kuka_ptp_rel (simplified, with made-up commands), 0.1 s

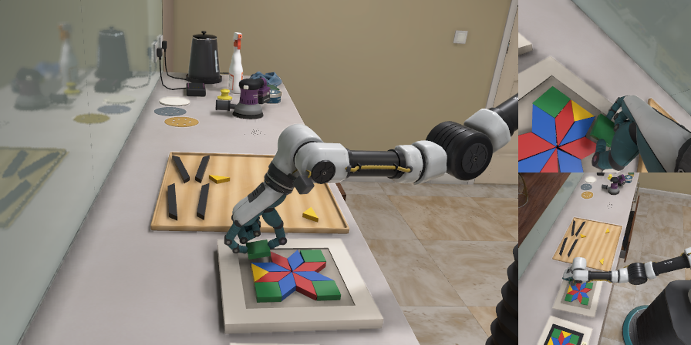R joints 53 -1 42 -7 -69 13, 670 -232 37, -17 4 -98, 96 -20 -18, 24, tips 17 20 107, 17 73 107, 6 45 63, -10 43 56, -22 42 51. Torso joints 447. Base. Camera 969 542 548, -32 -86 -38, -94 33 6

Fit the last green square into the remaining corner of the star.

PTP_REL {A1 0.20, A2 -0.02, A3 -0.92, A4 -0.11, A5 0.40, A6 0.32}
GRIP(9.2)
